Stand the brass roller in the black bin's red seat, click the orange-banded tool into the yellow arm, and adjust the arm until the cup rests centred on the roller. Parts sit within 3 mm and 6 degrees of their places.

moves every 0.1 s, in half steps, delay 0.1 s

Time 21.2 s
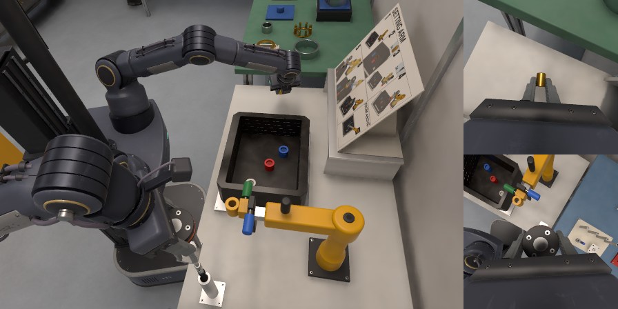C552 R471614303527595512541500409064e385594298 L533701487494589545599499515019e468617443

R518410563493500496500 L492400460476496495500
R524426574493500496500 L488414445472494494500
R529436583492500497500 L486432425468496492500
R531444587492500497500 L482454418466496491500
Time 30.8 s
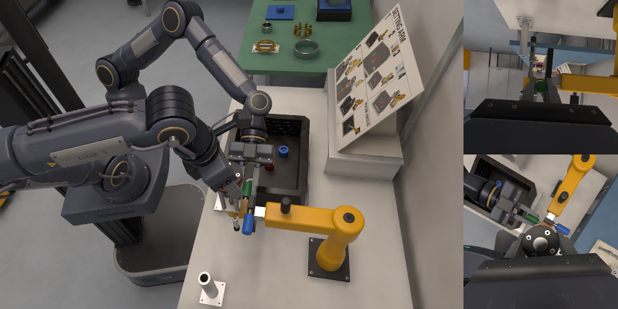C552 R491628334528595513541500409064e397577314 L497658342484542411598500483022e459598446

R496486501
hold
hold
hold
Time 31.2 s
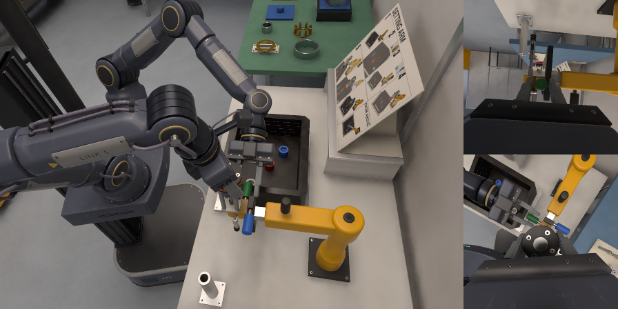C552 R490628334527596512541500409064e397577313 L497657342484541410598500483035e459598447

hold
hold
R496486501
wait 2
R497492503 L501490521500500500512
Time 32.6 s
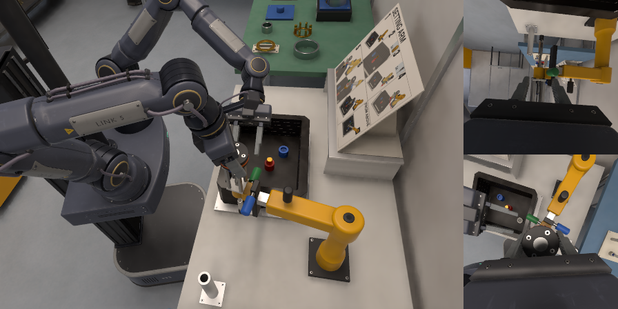C552 R494628348529595505518500402064e402571323 L497650371484541410599500483047e452588467

R521500591500536500500 L460494605
R525500592500536500500 L460494605
R529500597500536500500 L460494605
R533502598500534500500e543484617 L460494602
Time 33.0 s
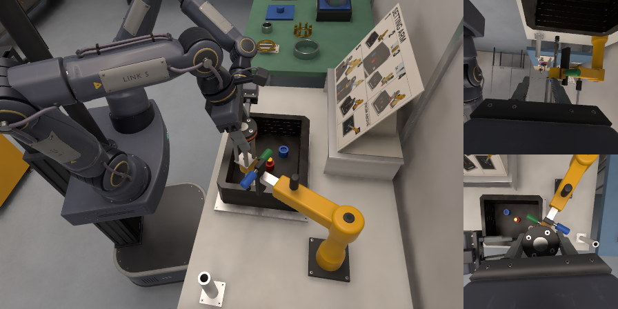C552 R500628366530595497489500401064e410564340 L489649393485541410599500483047e443582481

R539502601500534500500 L460494602
R542506598500532500500 L461496601
R548512596500532500500 L463496597
R542522582500526500500 L469496583
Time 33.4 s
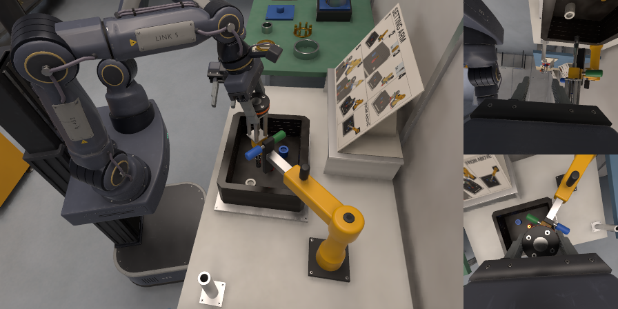C552 R509628385528595489463500407064e420563364 L481648414485541410599500483047e432577491

R531536561500518500500 L475496566
R518552533500508500500 L481498546
R507562516500502500500 L488498531
R500558506 L494498514
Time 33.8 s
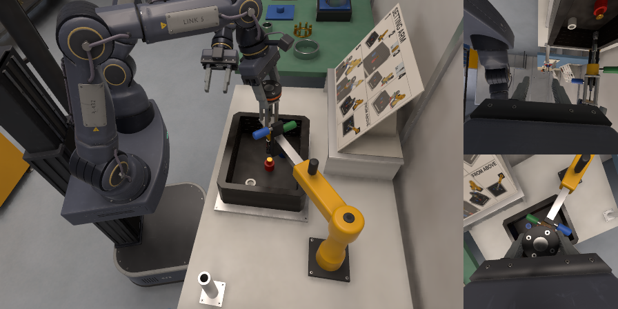C552 R516632398526595484448500414064e428567380 L476647429484541410599500483047e424576495

R497546503
R497528500
hold
hold
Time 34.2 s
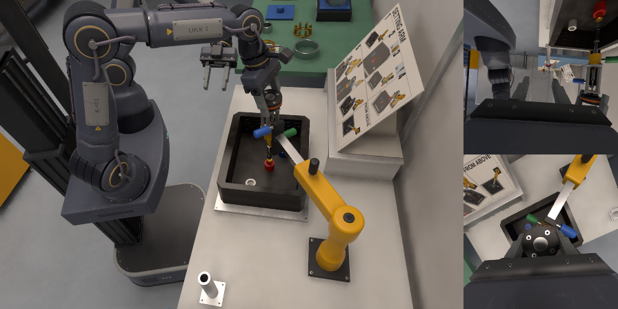C552 R517640399526595484448500415064e430568382 L475647431484541410598500483047e424575496

hold
hold
hold
L500498497
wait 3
R497512500
R497516500
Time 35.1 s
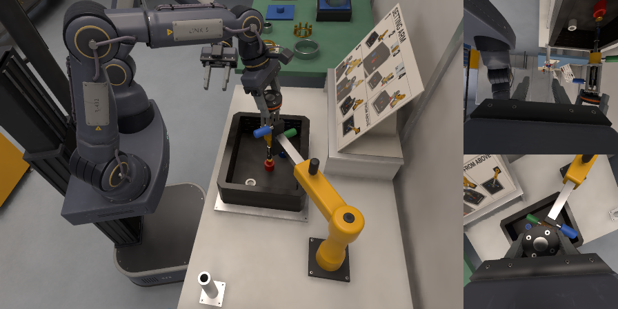C552 R517640399526595484448500414064e430568382 L475647430484541410598500483047e424575496

R499516499
R499516499
R499516499
R496516498
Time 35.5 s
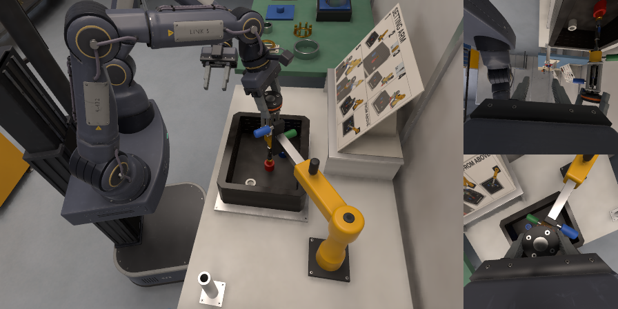C552 R517642399526595484448500414064e430568382 L475647430484541410598500483047e424575496

R496516498
R496516498
hold
hold
R497508497
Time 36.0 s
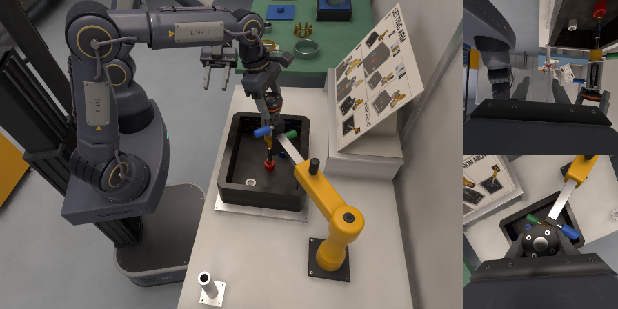C552 R517642399526595484448500414064e430568382 L475647430484541410598500483047e424575496

R497502494501498501512
hold
hold
hold
R496494498500500500516
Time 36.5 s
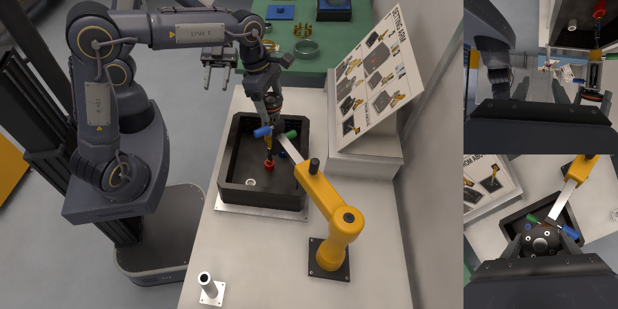C552 R517643399526595485449500414076e430568382 L475647430484541410598500483047e424575496

R491476503
R486454505
R476428507
R467412509
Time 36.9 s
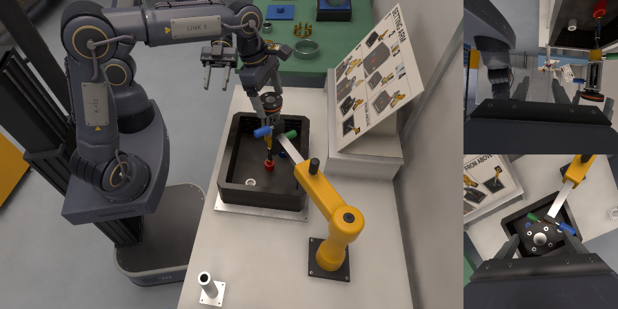C552 R515637400526595485449500414092e429567381 L475647430484541410598500483047e424575496

R448412506
R432428501
R428446497500500500500
R436464494
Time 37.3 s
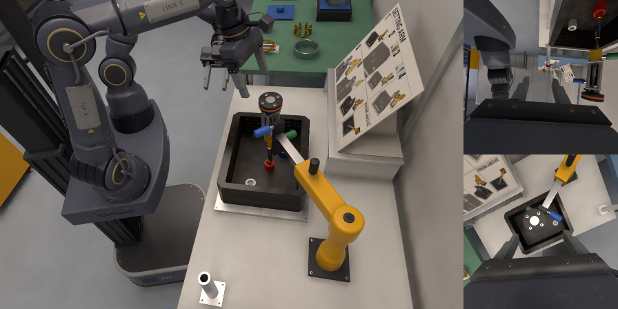C552 R504620401526595485449501414092e420564375 L475647430484541410598500482047e424575496

R453478492
R468484495
R482492498
hold
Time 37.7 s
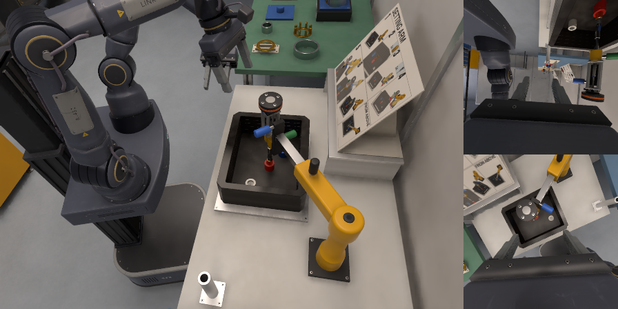C552 R495615400526595485449500414092e414562368 L475647430484541410598500483047e424575496

hold
hold
R497498497
hold
hold
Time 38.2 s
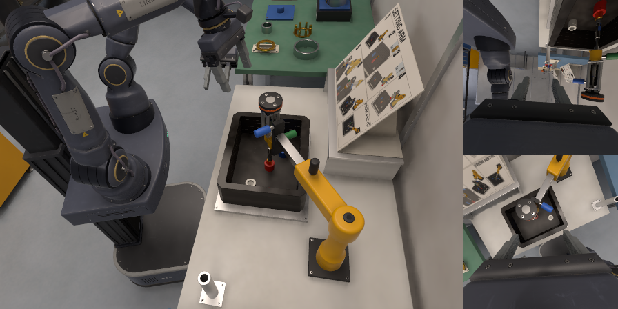C552 R495615401526595485449500414092e413562368 L475647430484541410598500483047e424575496

hold
hold
hold
hold
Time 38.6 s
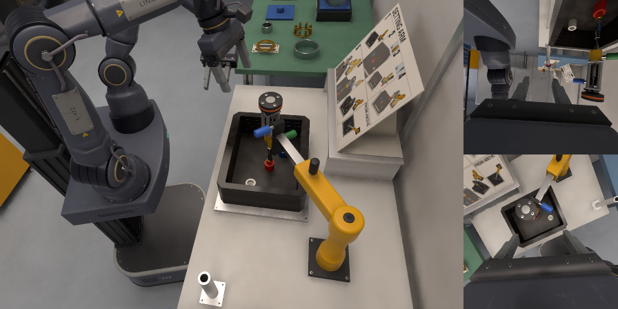C552 R495615400526595485449500414092e413562368 L475647430484541410598500483047e424575496

hold
hold
hold
hold
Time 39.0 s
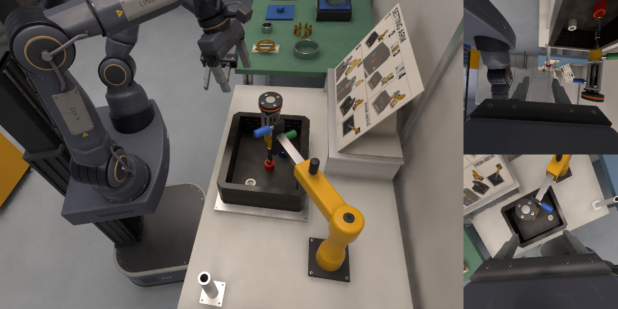C552 R495615400526595485449500414092e413562368 L475647430484541410598500483047e424575496

done
